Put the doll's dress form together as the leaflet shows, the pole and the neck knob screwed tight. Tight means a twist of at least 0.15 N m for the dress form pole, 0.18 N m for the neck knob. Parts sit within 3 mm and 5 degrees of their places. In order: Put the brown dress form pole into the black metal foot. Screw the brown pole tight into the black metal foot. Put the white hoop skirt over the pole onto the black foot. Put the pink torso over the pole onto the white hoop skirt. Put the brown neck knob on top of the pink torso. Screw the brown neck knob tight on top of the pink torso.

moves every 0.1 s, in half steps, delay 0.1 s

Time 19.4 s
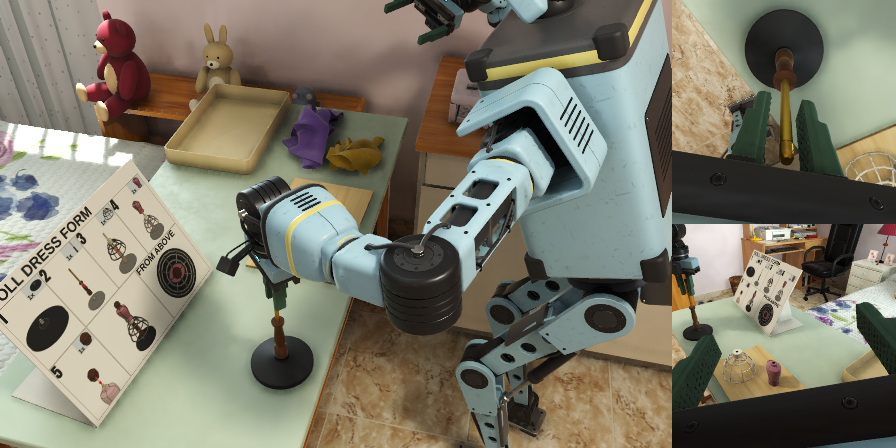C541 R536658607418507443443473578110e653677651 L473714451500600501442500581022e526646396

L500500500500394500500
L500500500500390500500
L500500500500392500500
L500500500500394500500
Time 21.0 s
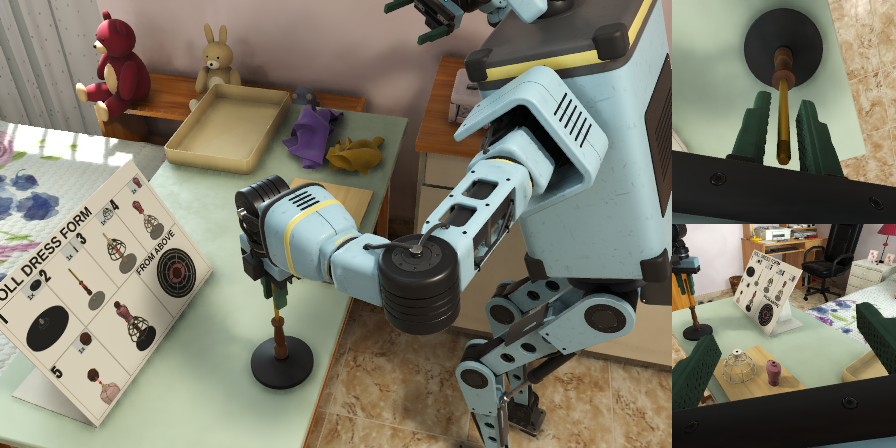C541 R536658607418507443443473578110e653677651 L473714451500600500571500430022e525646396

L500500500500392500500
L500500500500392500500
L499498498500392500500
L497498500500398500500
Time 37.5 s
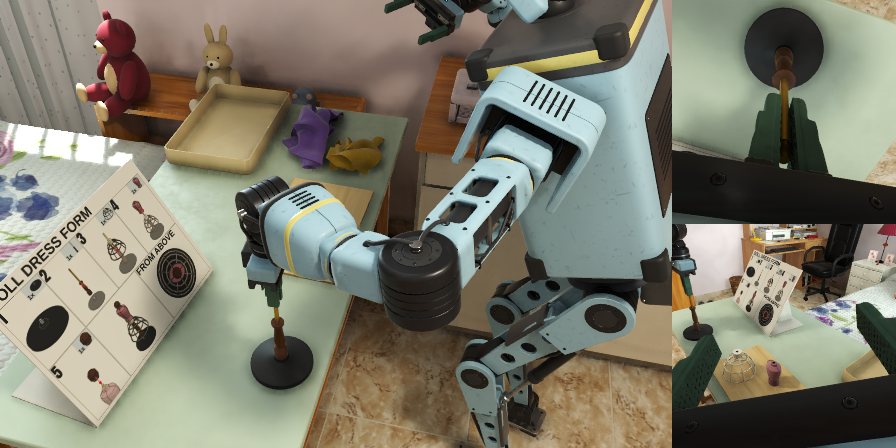C541 R536658607418507443443473578110e653677651 L473714451500600500470500405007e525645397

L500506500497610497500
L500506500497610497500
L499506498499610498500
L500506500499608498500
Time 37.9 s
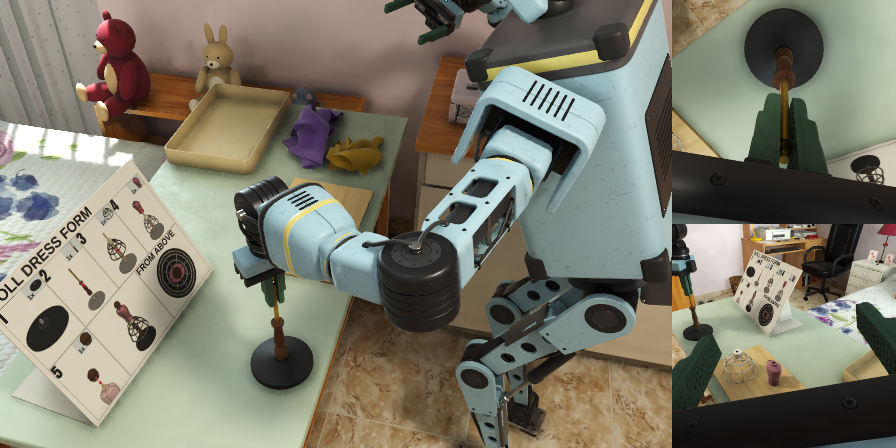C541 R536658607418507443443473578110e653677651 L473714451501600501409501458007e525645397

L500506500497608500500
L500506500499610498500
L500506500499608498500
L500506500499610498500
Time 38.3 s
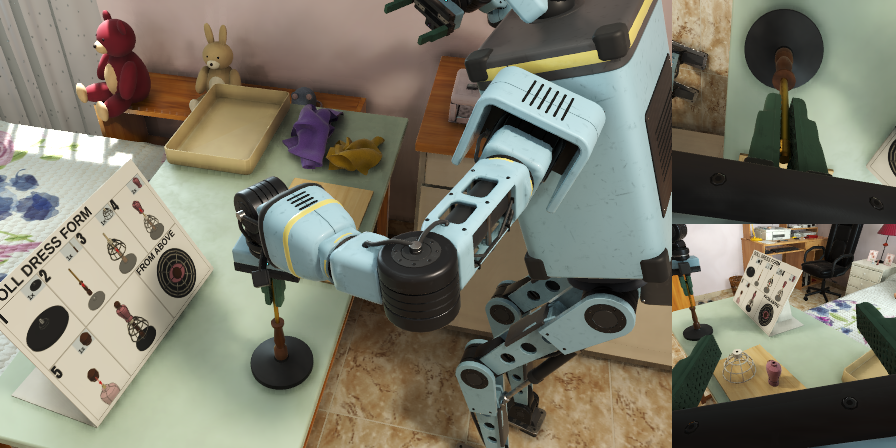C541 R536658607418507443443473578110e653677651 L473714451501600501408501539007e525645397

L500506500499608498500
L500506500499610498500
L500506500500610500500
L500506500500610500500
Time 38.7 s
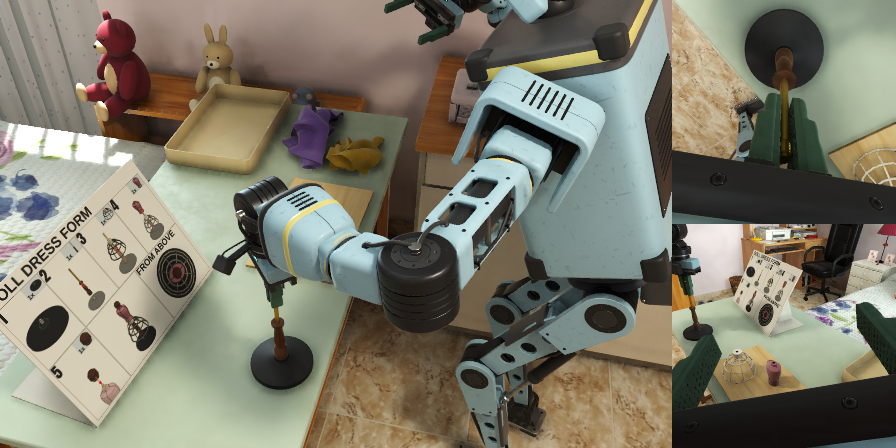C541 R536658607418507443443473578110e653677651 L473714451501600500466500594007e525645397

L500506500499610498500
L500506500500610500500
L500506500500600500515
L500506500499562498500
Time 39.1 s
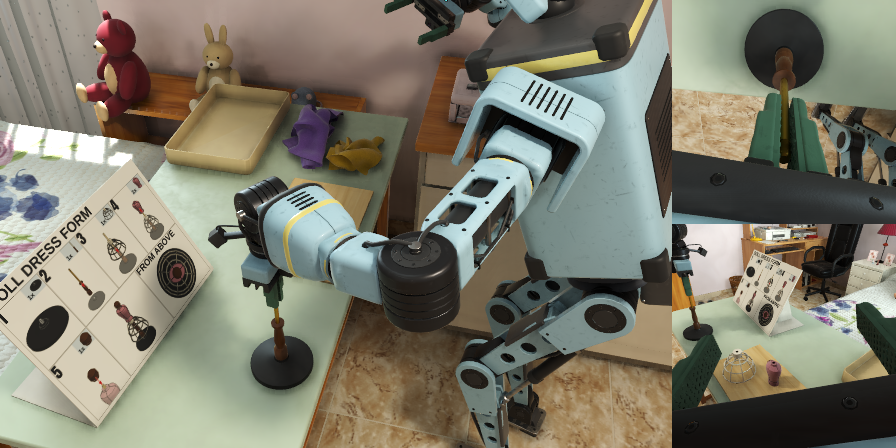C541 R536658607418507443443473578110e653677651 L473715451501600500546499589007e525645397

hold
hold
hold
hold
hold
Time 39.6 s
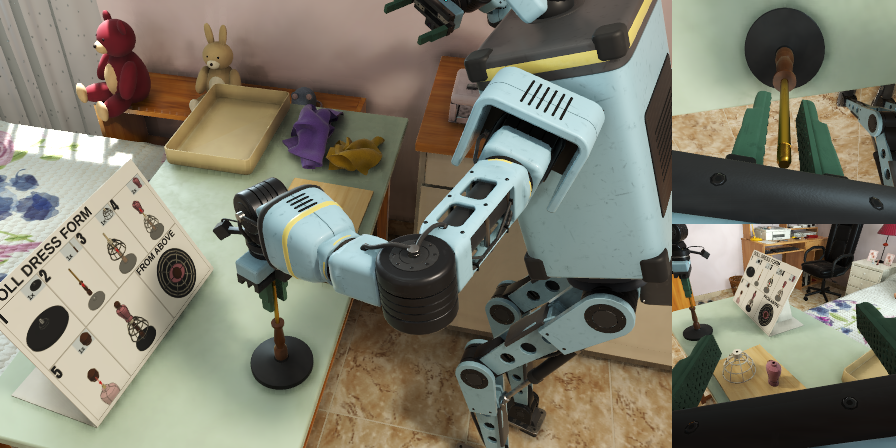C541 R536658607418507443443473578110e653677651 L473715451501600500561499579022e525646397

L498500501501454502500
L500500500500410503500
L500500500498394501500
L500498500500392500500
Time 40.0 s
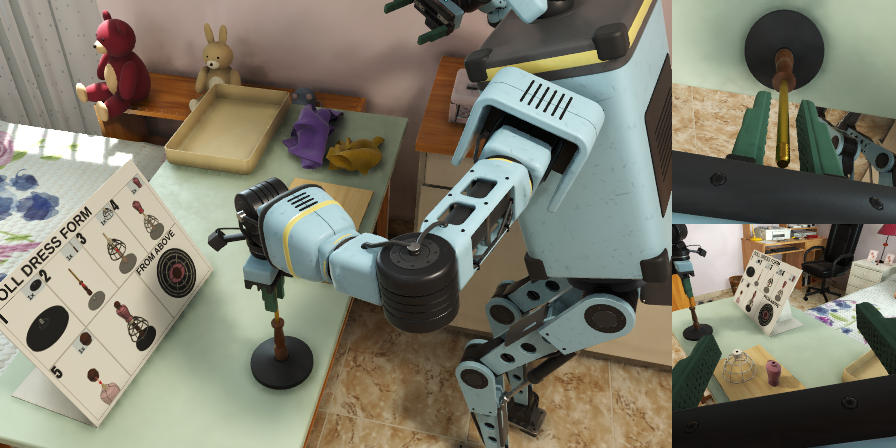C541 R536658607418507443443473578110e653677651 L473715451500600500522500598022e525646397

L500498500500390500500
L500500500500392500500
L500500500500392500500
L500500500498392501500
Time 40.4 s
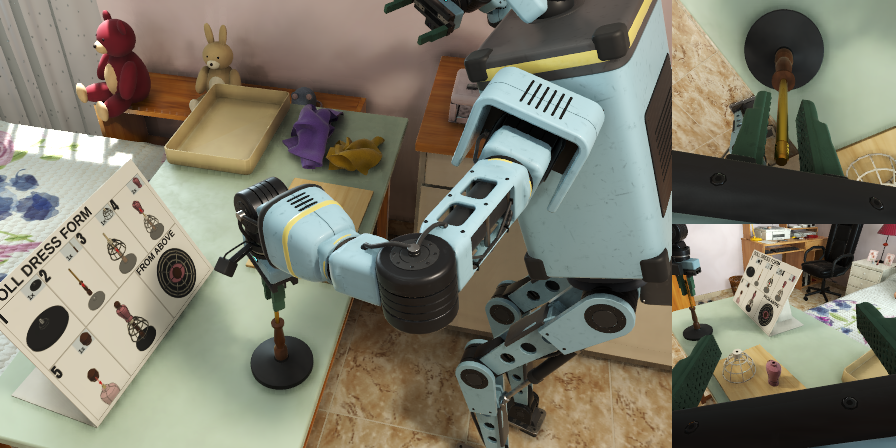C541 R536658607418507443443473578110e653677651 L473715451501600500443500582022e525646397

L500500500498392501500
L500500500500394500500
L500500500500392500500
L500500500500392500500
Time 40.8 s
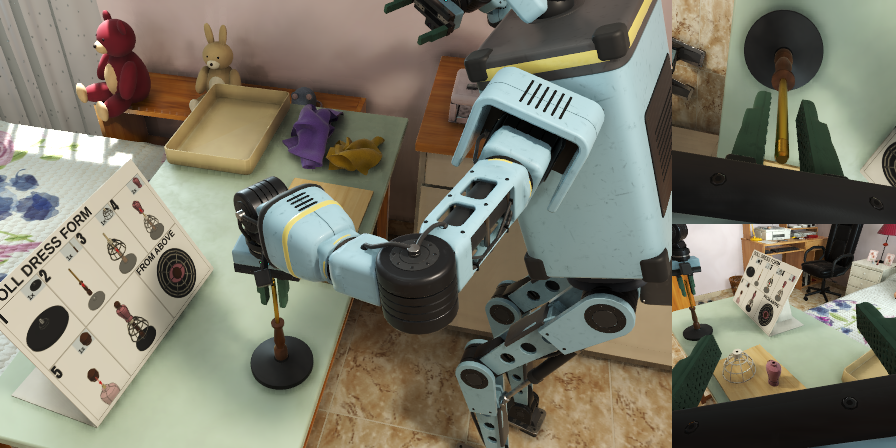C541 R536658607418507443443473578110e653677651 L473715451501600500401501514022e525646397

L500500500498392501500
L500498500498392501500
L500500500501392502500
L500500500501392502500
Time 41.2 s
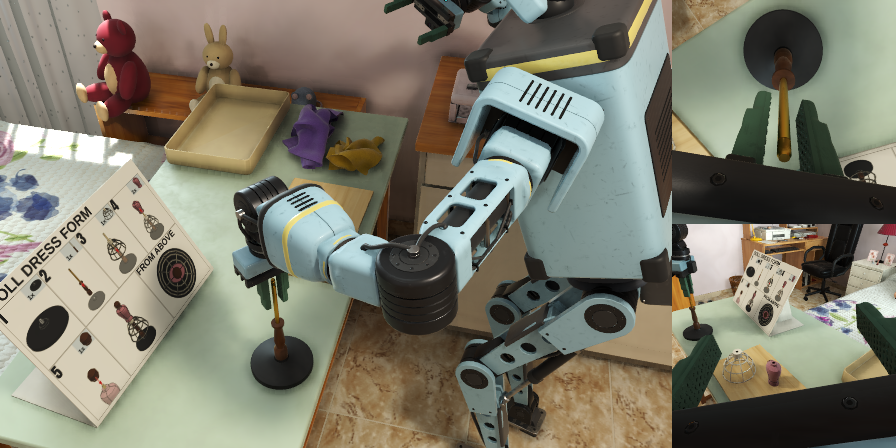C541 R536658607418507443443473578110e653677651 L473715451501600500423500436022e525647397

L500500500500392500500
L500498500500392500500
L500498500498392501500
L500500500498392501500
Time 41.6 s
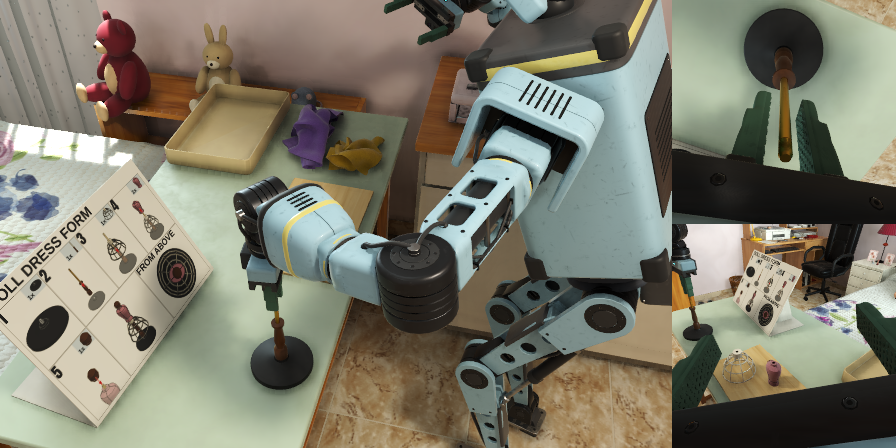C541 R535658607418507443443473578110e653677651 L473715451501600500495500400022e525646397

L498500501501392502500
L500500500501400502500
L500500500500438500500
L500500500500478500500
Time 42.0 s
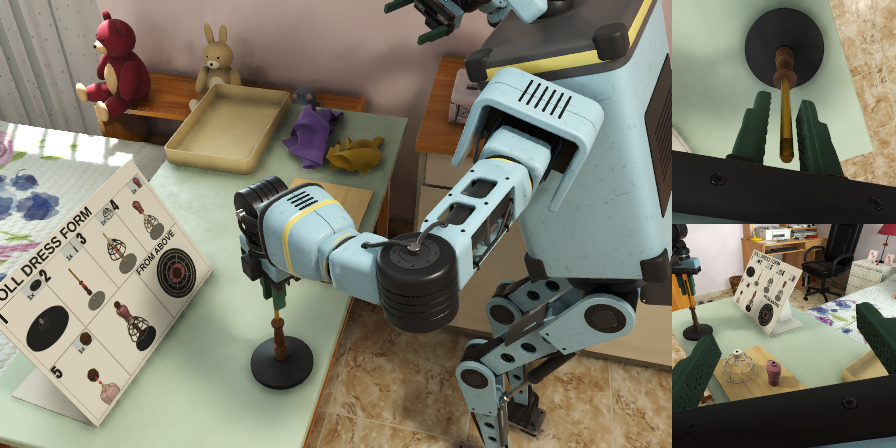C541 R536658607418507443443473578110e653677651 L473715451501600500564499424022e525646397

L500500500500496500500
L500500500500500500478
hold
L500500500
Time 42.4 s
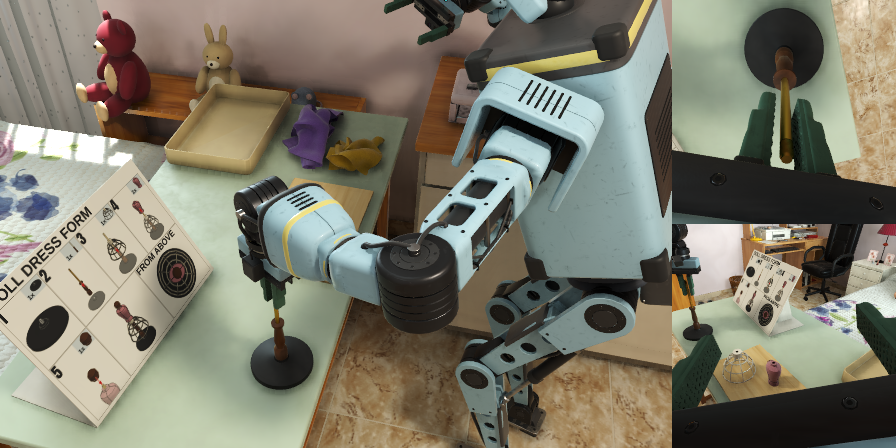C541 R536658607418507443443473578110e653677651 L473715451501600500568499426009e525646397

hold
L498500501500508500500
L498502501499546498500
L498502501499586498500
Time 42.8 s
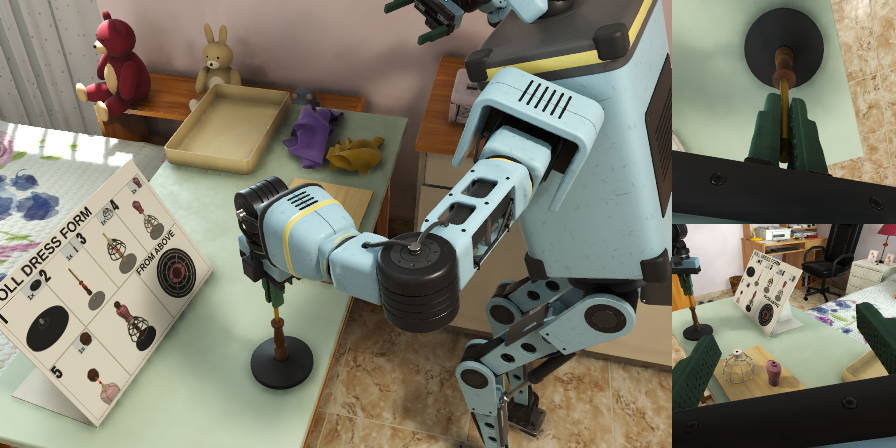C541 R536658607418507443443473578110e653677651 L473715451501600500562500422007e525645397

L500504500500602500500
L500506500502606499500
L500504500499608498500
L498504501499608498500
